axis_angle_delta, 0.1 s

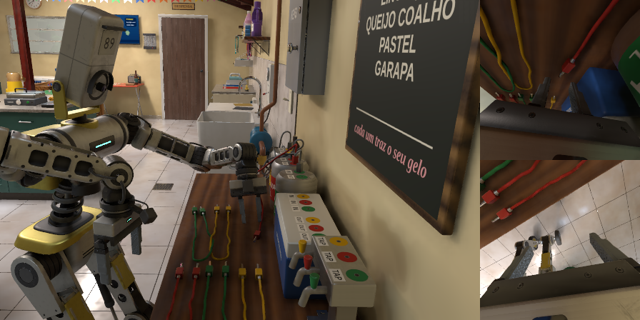R 344 -290 102, 0 0 -100, 0 -100 0, 110. L 546 88 64, 24 -43 -87, 96 25 14, 36. Base. Camera 768 -912 553, -24 93 -28, 97 26 2

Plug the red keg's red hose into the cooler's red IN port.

right position: 0.0 0.0 0.0
left position: 0.2 -0.6 -0.2; rotation: -0.98 0.19 0.00 1.5
